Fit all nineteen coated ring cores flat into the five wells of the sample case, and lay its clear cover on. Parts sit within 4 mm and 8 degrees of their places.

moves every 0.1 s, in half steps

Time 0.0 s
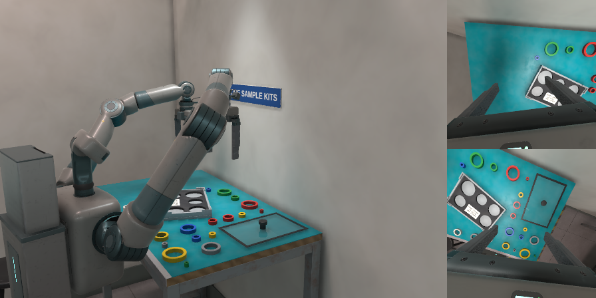C513 R498587591499600500567500426128e486546511 L458603703500600500567500425128e380558677

R499498499 L499498499
hold
R499500499 L499494499
Re504494501 L499490499e504494501
Re507488498 L499484499e504486501
Re508482497 L497478497e503480503
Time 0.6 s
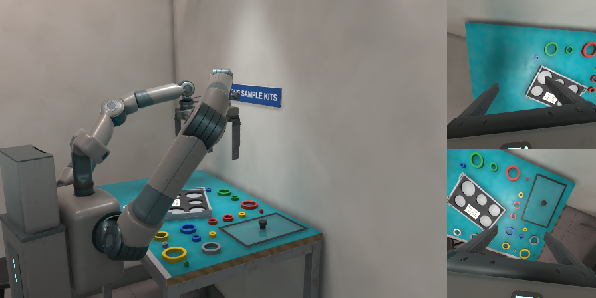C513 R498587591499600500567500426128e486546511 L458602703500600500567500425128e380557677

Re511480497 L496472499e504476501
Re513478495 L497466500e504472501
Re514474494 L497462500e504466501
Re517470494 L499458499e504462501
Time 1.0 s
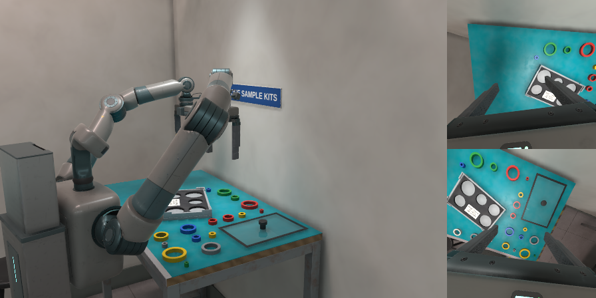C513 R498587591499600500567500426128e488542510 L458597703500600500567500425128e380552677

Re517466494 L499454499e504456501
Re517464494 L499448499e504454501
Re517460494 L499446499e506450500
Re518460495 L499442499e506448500
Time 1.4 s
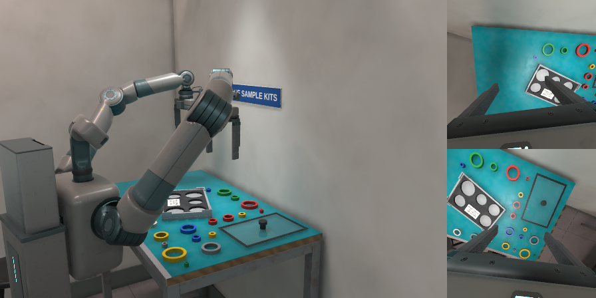C513 R498587591499600500567500426128e490536508 L458590703500600500567500425128e380545677

Re518458495 L499440499e506446500
Re520458496 L499438499e507446501
Re520458496 L497438497e507446501
Re518458498 L497438497e507446501
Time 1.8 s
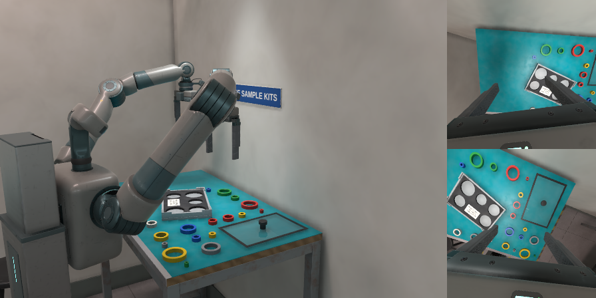C513 R498587591499600500567500426128e492529507 L458580703500600500567500425128e380536677

Re520458499 L497438497e506446500
Re518458501 L497438500e506446500
Re520458502 L497438500e507446501
Re520458502 L497440500e507446501
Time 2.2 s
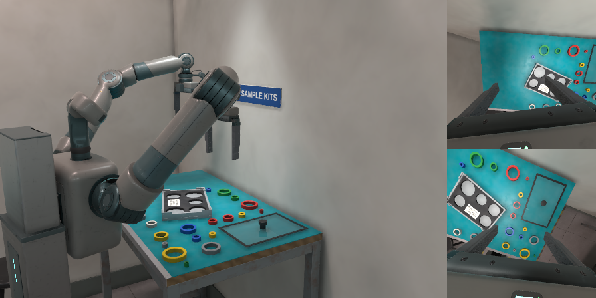C513 R498587591499600500567500426128e495522506 L458571703500600500567500425128e380526677

Re519458503 L499444499e504446501
Re517458505 L499446499e504446501
Re517458505 L499450499e503448503
Re516462506 L497454500e503454503
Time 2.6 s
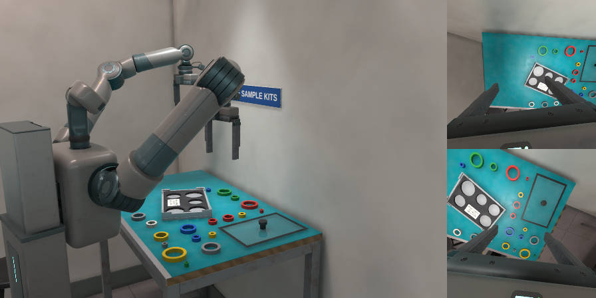C513 R498587591499600500567500426128e498515506 L458562703500600500567500425128e380517677

Re513468507 L496458499e504460501
Re513474507 L496464499e504468501
Re510478507 L497468497e507474501
R499496499 L499472499e507478501
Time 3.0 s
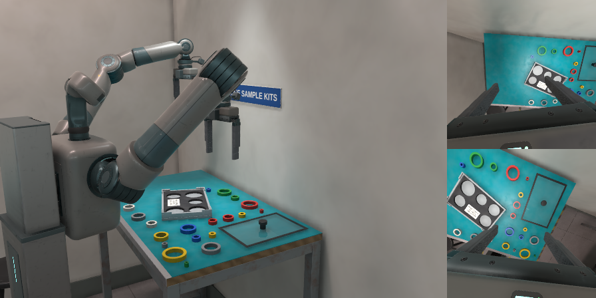C513 R498587591499600500567500426128e499510506 L458556703500600500567500425128e379511677

L499478499e507484501
L497484500
hold
hold
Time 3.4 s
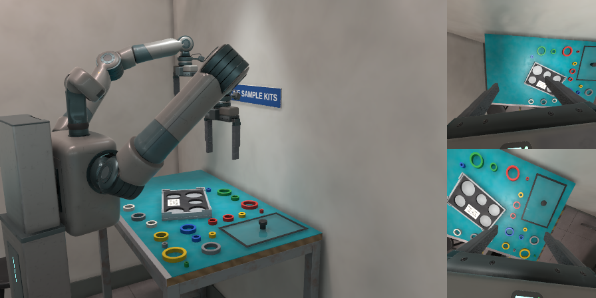C513 R498587591499600500567501426128e500508507 L458553703500600500567500425128e379508677

hold
hold
R506508505501500499460e517516511
R515520514500500497460e536534520
R532546530500500497460e561560537
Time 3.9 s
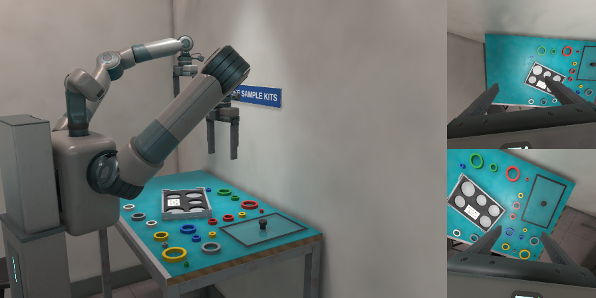C513 R499588592500600500567500426093e502510507 L458553703500600500567500425128e379508677

R549570545500502500460
R563590558500502500460
R572602563500502500481e565578571
R574606568e561580575
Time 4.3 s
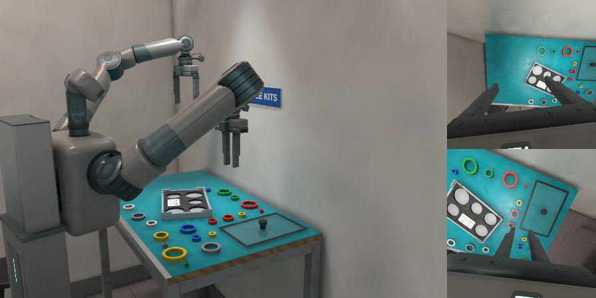C513 R508601600500600500566500425037e512520516 L458553703500600500567500425128e380508677

R575608566501502499500e554580574
R577610567e543572577 L497498497
R577610567501502499500e535568581
R577610567501502499500e529570584
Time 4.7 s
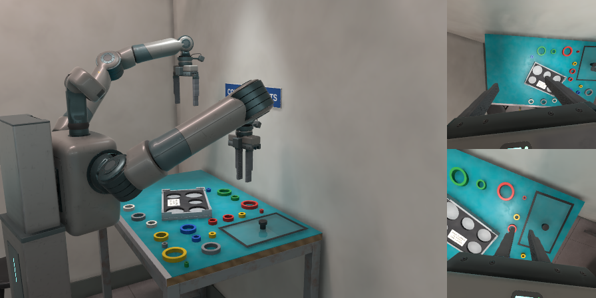C513 R520618611500600500565500424037e519532528 L458553703500600500567500425128e379508677

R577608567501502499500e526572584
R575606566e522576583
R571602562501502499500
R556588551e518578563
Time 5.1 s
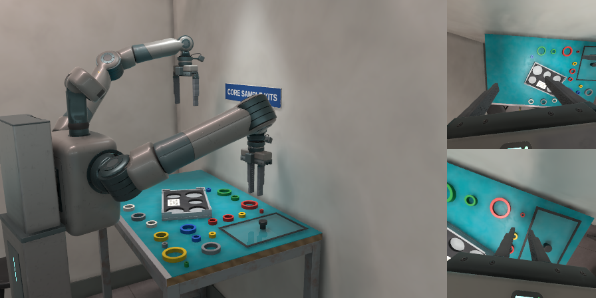C513 R532636622499600499565500424037e523544541 L458553703500600500567500425128e379508677

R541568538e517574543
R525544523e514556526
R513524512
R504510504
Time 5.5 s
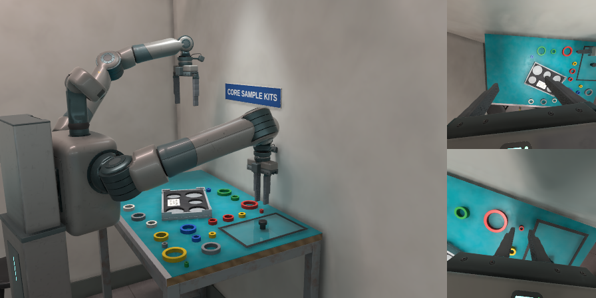C513 R538645627499600500564500423037e525553546 L458553703500600500567500425128e379508677

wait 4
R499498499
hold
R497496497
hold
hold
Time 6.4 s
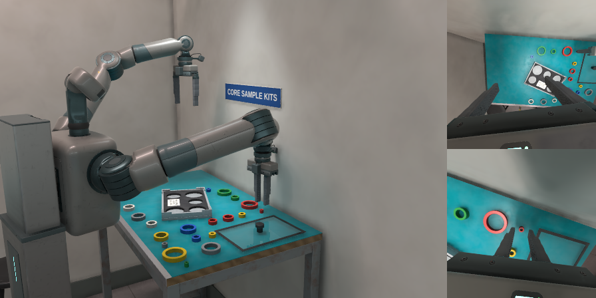C513 R538646627500600500564500423037e526553546 L458553703500600500567500425128e379508677

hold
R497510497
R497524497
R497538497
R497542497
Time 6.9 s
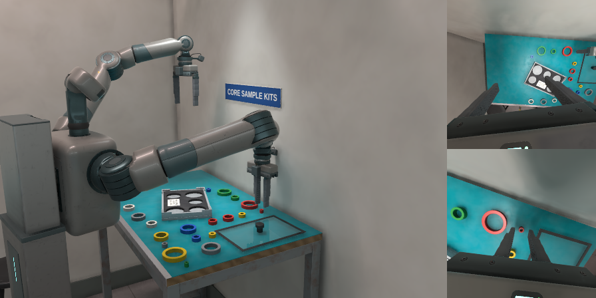C513 R538649627500600500564500423037e526555546 L458553703500600500567500425128e379508677

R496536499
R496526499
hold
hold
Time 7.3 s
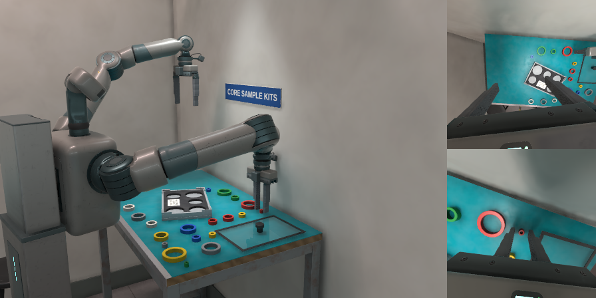C513 R538654626500600500564500423037e527558547 L458553703500600500567500425128e379508677

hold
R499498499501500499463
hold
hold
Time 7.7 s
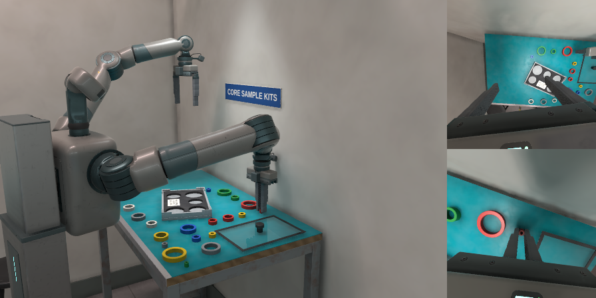C513 R538654627500600500564500423015e527558546 L458553703500600500567500425128e379508677

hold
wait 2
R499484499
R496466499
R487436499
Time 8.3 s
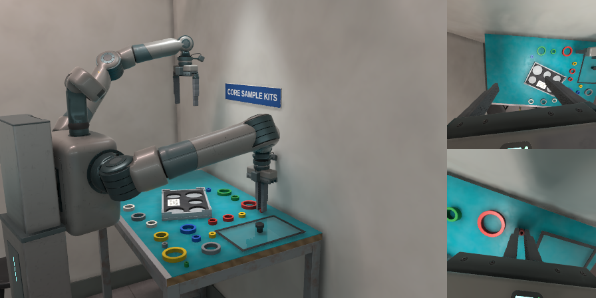C513 R538652626500600500564500423015e527557546 L458553703500600500567500425128e379508677

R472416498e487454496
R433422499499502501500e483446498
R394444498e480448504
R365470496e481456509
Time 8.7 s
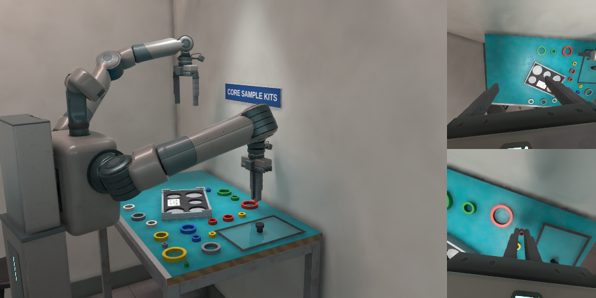C513 R530641626500600500564500423015e524549544 L458553703500600500567500425128e379508677

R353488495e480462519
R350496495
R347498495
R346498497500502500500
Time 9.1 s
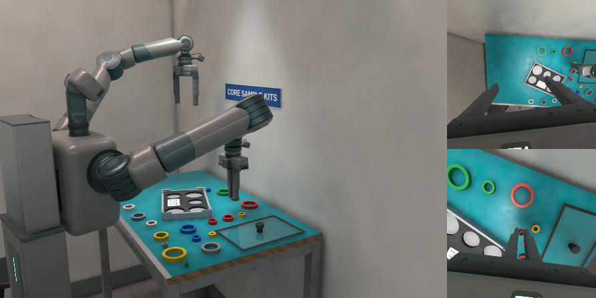C513 R506640626501600500563500423015e521542547 L458553703500600500567500425128e379508677

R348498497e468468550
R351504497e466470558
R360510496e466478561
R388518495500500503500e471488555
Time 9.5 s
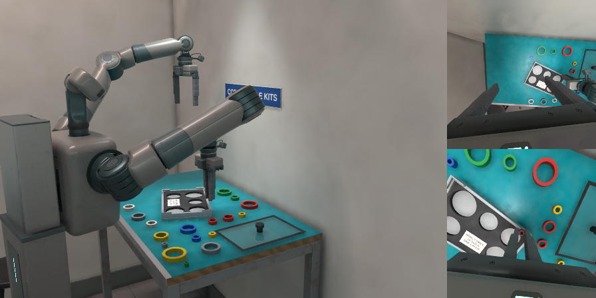C513 R483640626502600500563499422015e515536556 L458553703500600500567500425128e379508677

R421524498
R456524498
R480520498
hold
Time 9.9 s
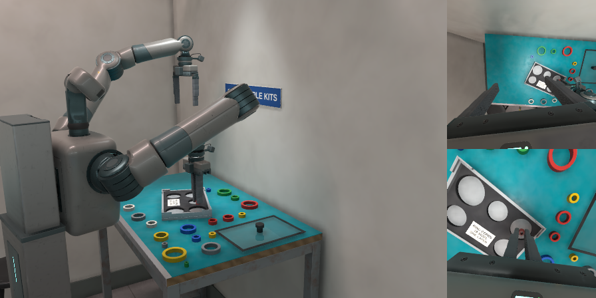C513 R473644625500600500563500422015e512536562 L458553703500600500567500425128e379508677

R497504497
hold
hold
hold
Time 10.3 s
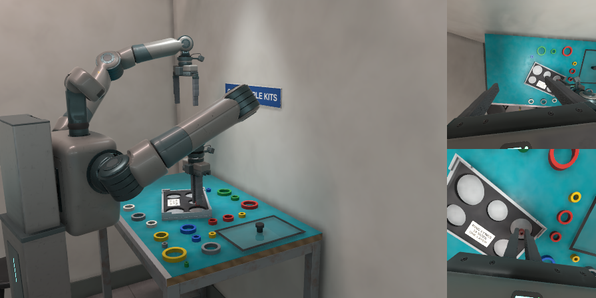C513 R473645625500600500563500422015e513537562 L458553703500600500567500425128e379508677

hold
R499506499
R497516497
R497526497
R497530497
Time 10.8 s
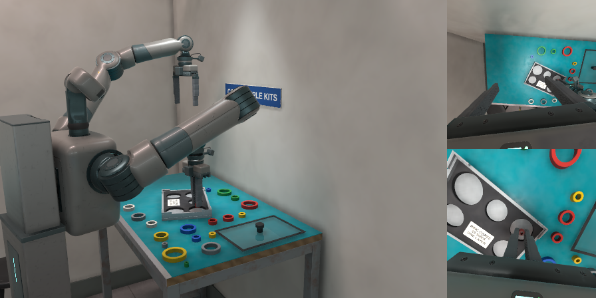C513 R472647625500600500563500422015e513538563 L458553703500600500567500425128e379508677

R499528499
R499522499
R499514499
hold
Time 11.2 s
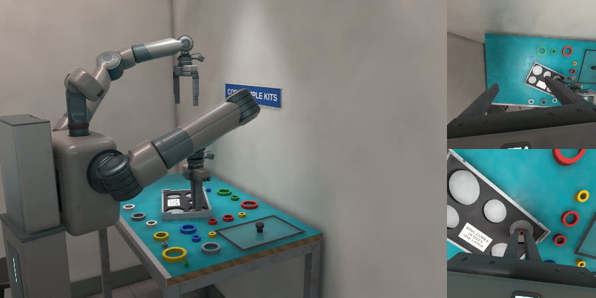C513 R472651625500600500563500422015e513540564 L458553703500600500567500425128e379508677

hold
hold
R500500497500500500510
R500500497500500500507
hold
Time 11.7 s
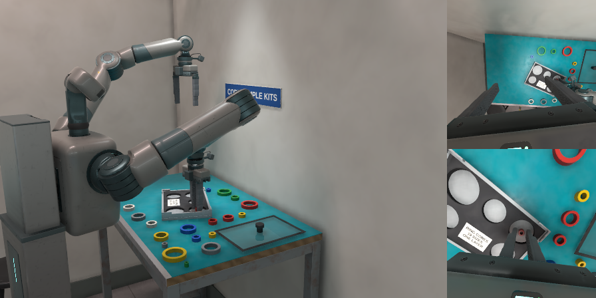C513 R472651625500600500563500422024e513541564 L458553703500600500567500425128e379508677

hold
hold
R499498499
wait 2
R499486499 L503510497500500500460e506514511
R501470496 L507526495500500500460e502524521
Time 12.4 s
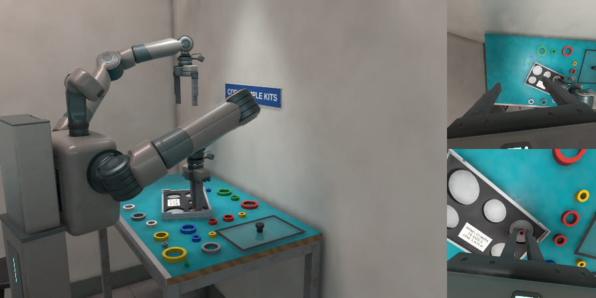C513 R472650625500600500563500422022e513540564 L458554703500600500567500425099e379508677

R522450485500502500500 L512556492500500500460
R547438470500504500500e515474433 L519582491500500500460e505542539
R579442453500508500500e527480405 L528606487500500500468e509552546
R603452437500508500500e535490388 L533622484
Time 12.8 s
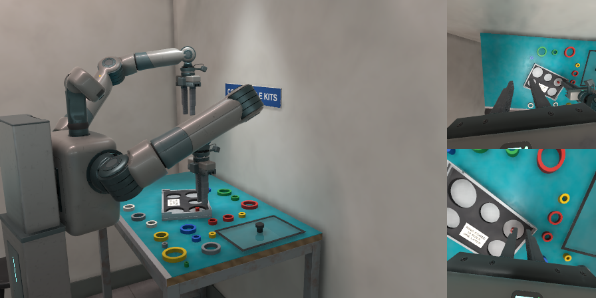C513 R480642621500600500561500421022e515536555 L461567702500600500567500425043e379513683

R617464428500510500500e537504379 L536630484
R623470425500510500500e536512378 L535634483
R624472424500510500500e530516381 L533634484
R623472425499510499500e523518389 L533634484
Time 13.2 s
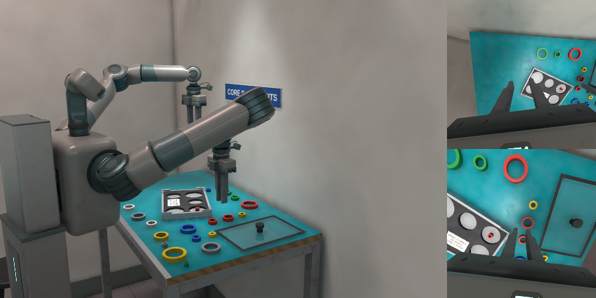C513 R500637609500600501557501418022e521537535 L467589700499600500567500425043e382521688

R623472425499510499500e525534390 L532634486
R623474425499510499500e524548394 L533634484e540570531
R624474427499510499500 L533634487e540582534
R624474427499510499500 L535634486e544584529
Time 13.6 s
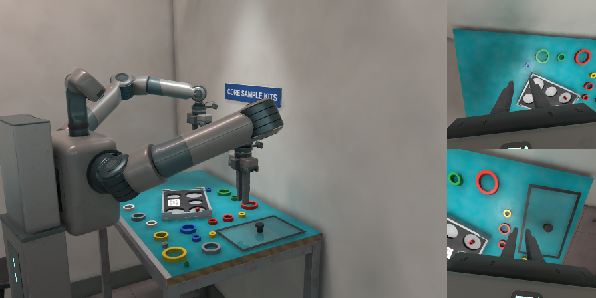C513 R520633598500600500552500415022e525543517 L473611697499600500567500426043e388531693

R624472427499510499500 L533636487e546578521
R621470427499510499500 L533634487e549572512
R617472428499510499500 L532628486
R607476433499508499500e506540449 L529620486
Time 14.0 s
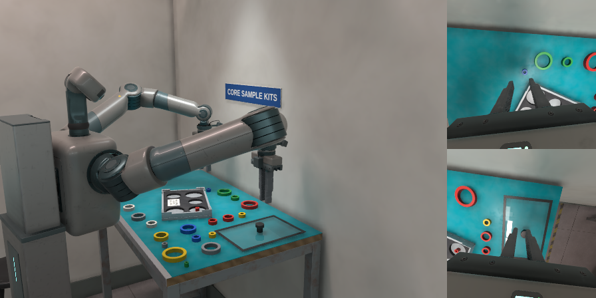C513 R540629587499600500547500412022e525547505 L479632695499600500567500426043e395542695

R585480448500506497500e507538463 L524596489
R559486462500506497500 L517572494
R533490479 L510544495
L503526500
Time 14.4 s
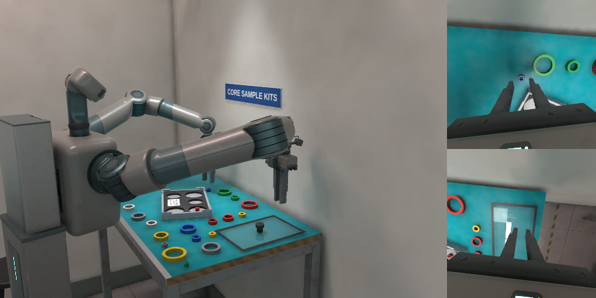C513 R550627581500600500545500411022e526551499 L482644694499600500567500425043e400550696

L500512500
R499498501500500500500
R497498500
hold
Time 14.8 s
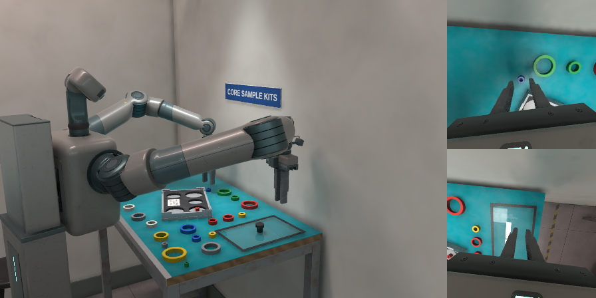C513 R550627580500600500545500410022e526552499 L482645694500600500567500426043e401551696

hold
hold
hold
R496496502 L494496500
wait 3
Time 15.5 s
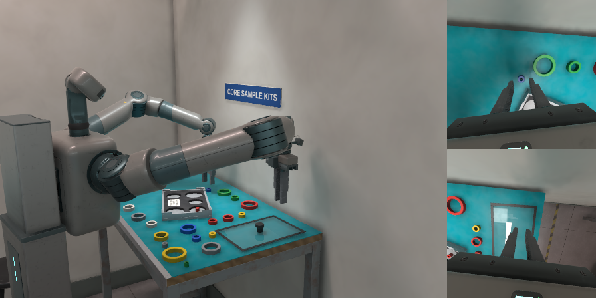C513 R550627581500600500545500411022e526552499 L482645694500600500567500426043e400551696

hold
L497512500
L497526500501500499500
L496542502
L497546503
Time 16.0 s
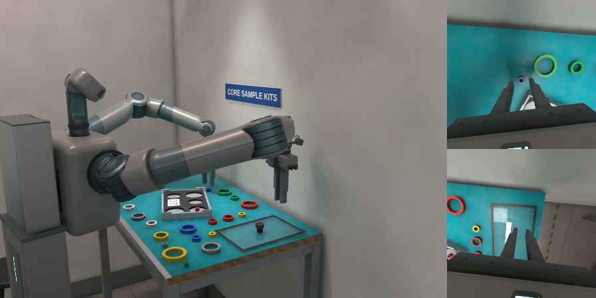C513 R550627581500600500545500411022e526552499 L482648694500600500567500426043e401552697

L497538503
L497528500
L497514500
hold
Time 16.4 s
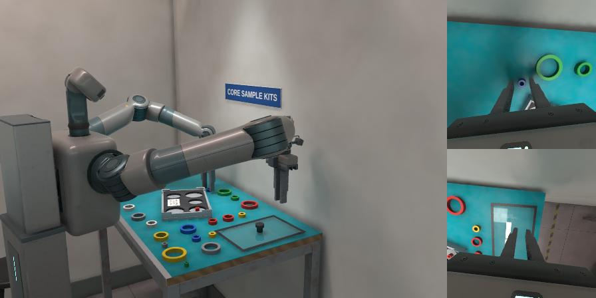C513 R550627581500600500545500411022e526552499 L482654695500600500567500426043e401556697

hold
L497500500500500500460
L497500500500500500460
L497498500500500500464
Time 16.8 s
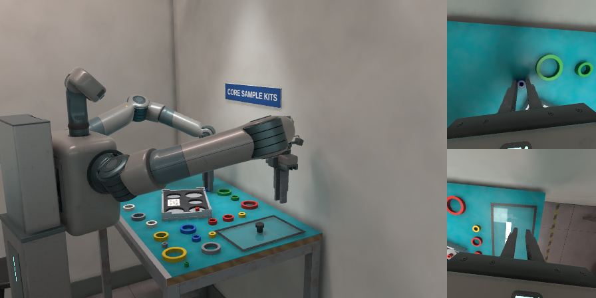C513 R550627581500600500545500411022e526552499 L482654695500600500567500426022e401556697

hold
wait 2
L497484500
L497466497
L493436490
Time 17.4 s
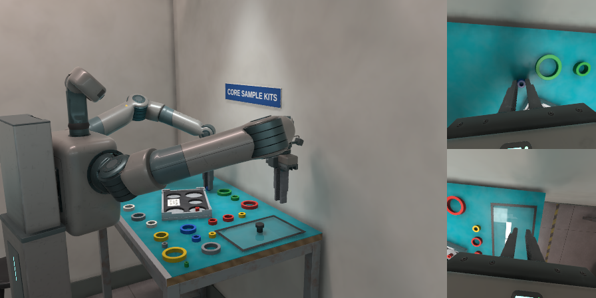C513 R550627581500600500545500411022e526552499 L482651695500600500567500426022e401555697

L482414475
L459422444
L440444412e463440496
L426476389499498501500e466448496
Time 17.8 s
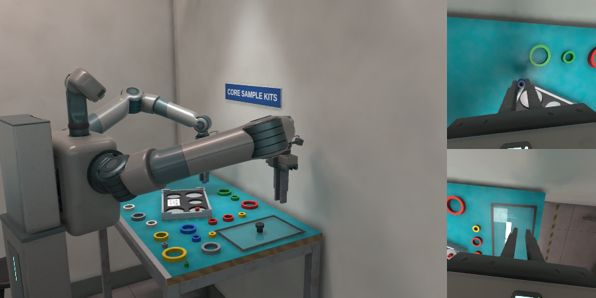C513 R550627581500600500545500411022e526552499 L476640685501600501567500426022e396547697

L424496387e473456494
L436514407
L453524433497498500500
R497498503 L471526460
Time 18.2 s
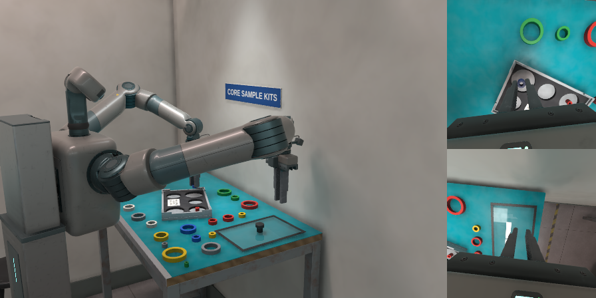C513 R550627580500600500545500411022e526552499 L467642671500600501568500426022e392540696

L485520481
L493512493
hold
hold
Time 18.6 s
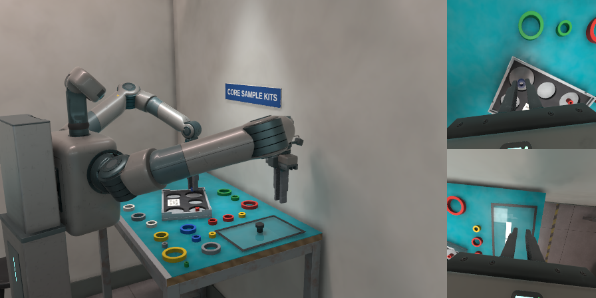C513 R550627581500600500545500411022e526552499 L466644670500600500568500427022e392541697

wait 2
L500508500
L501516501
L501526501
L499530501
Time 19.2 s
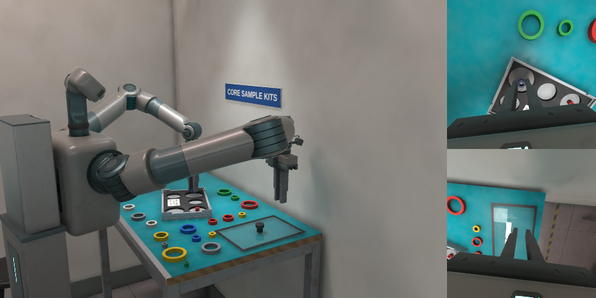C513 R550627581500600500545500411022e526552499 L466647670500600500568500427022e393543697

L499528501
L497522500
hold
L497506500
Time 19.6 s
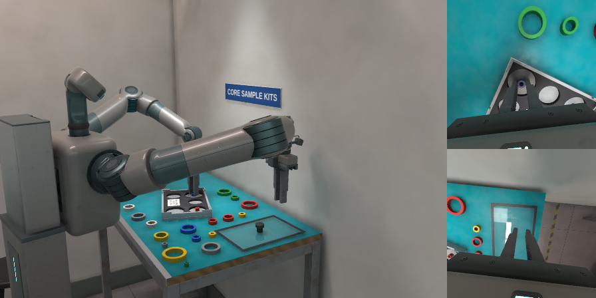C513 R550627581500600500545500411022e526552499 L466651670500600500568500427022e394545697

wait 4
L499500499
hold
L500502500
hold
hold
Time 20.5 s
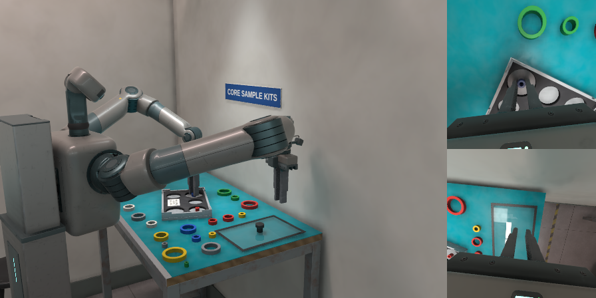C513 R550627581500600500545500411022e526552499 L466651670500600500568500427022e395545697

hold
L497502500500500500510
L497502500501500501506
hold
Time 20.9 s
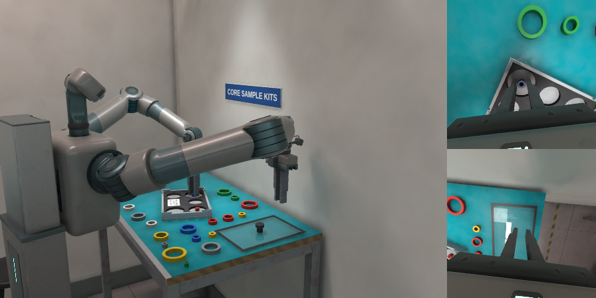C513 R550627581500600500545500411022e526552499 L466652670500600500568500427028e395546697

hold
L497496500
hold
hold
hold
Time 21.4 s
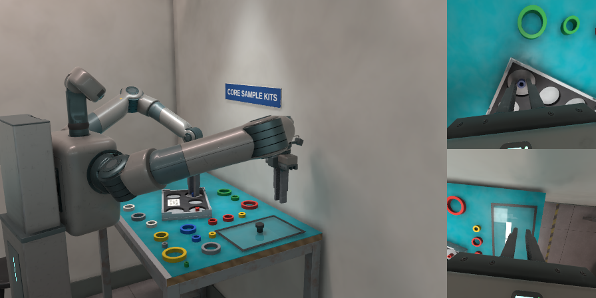C513 R550627581500600500545500411022e526552499 L466651670500600500568501427028e395545697

L497486500e497490497
R497498500 L498472496
L503456473
L510450442
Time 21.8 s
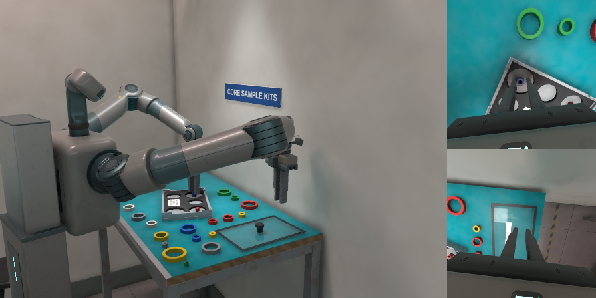C513 R550627581500600500545500411022e526552499 L467647668500600500568500427028e395543696

L519458409
L525474381e561472445
L527488367e574478434
L528496360499500499518e580480427
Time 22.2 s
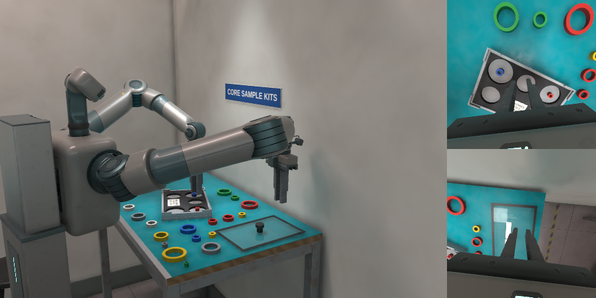C513 R550627581500600500545500411022e526552499 L471643650500600501568501427028e403538688

R497498500 L526498359
L529498359499500499500
L529498359
L529500359e578498409
